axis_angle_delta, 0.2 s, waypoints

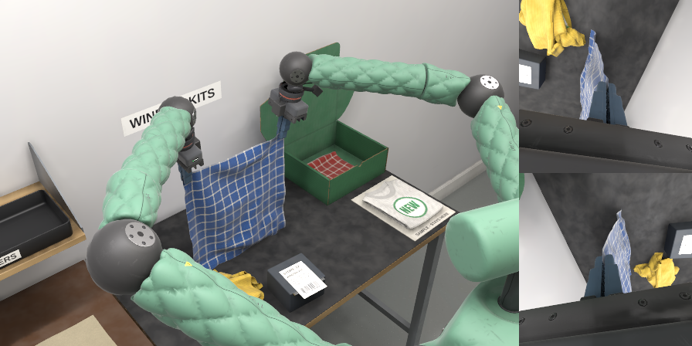R 852 -148 342, 14 11 -98, -99 0 -14, 2. L 849 176 342, 14 -10 -99, 99 3 13, 2. Base. Camera -197 761 1223, 63 -50 -59, -63 -78 -2

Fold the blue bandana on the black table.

right position: 2.1 0.1 -1.3; rotation: -0.03 -1.00 0.07 0.2; gripper: 0.2
left position: 2.1 0.1 -1.4; rotation: -0.38 -0.92 -0.06 0.4; gripper: 0.0
base: 0.0 0.0 0.0
